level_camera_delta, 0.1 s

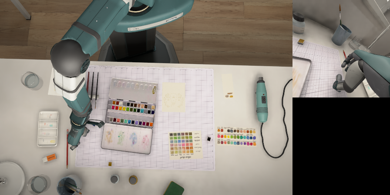R -282 1247 48, 8 100 -6, -60 0 -80, 16, tips 17 25 106, 17 68 108, 6 44 75. Camera 2021, 0 98 19, 100 0 0

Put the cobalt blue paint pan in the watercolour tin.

R514494531500500500501t500499499i500500500m500500500
